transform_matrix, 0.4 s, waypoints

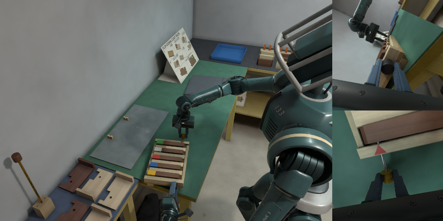R 518 -161 45, -1 0 -100, 98 19 -1, 24. L 458 162 39, 19 -98 0, -18 -4 -98, 25. Base. Camera 219 814 989, 30 -74 -60, -94 -35 -3
right matrix: -0.186 0.982 -0.006 0.518 0.982 0.186 0.004 -0.161 0.005 -0.005 -1.000 0.045; gripper: 0.024
left matrix: -0.965 -0.182 0.191 0.458 -0.187 -0.035 -0.982 0.162 0.185 -0.983 0.000 0.039; gripper: 0.025
base: 0.000 0.000 0.000

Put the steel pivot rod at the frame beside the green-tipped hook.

right matrix: -0.187 0.982 -0.006 0.516 0.982 0.187 0.009 -0.150 0.010 -0.005 -1.000 0.046; gripper: 0.000
left matrix: -0.964 -0.182 0.191 0.458 -0.188 -0.035 -0.981 0.161 0.185 -0.983 0.000 0.039; gripper: 0.001
